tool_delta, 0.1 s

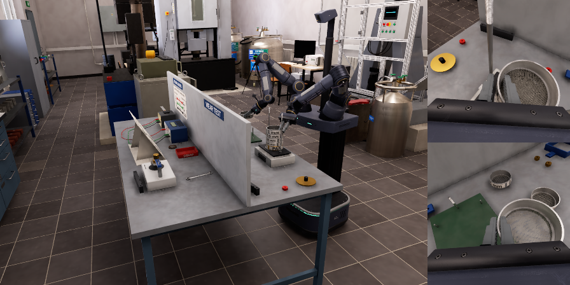R 219 685 2342, -79 59 18, 22 0 97, 6. L 396 639 1830, -53 59 -61, -76 1 65, 18. Base. Camera 848, -1 36 93, 100 4 0

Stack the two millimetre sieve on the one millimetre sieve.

R499490490502500499494 L510500493 B500500500
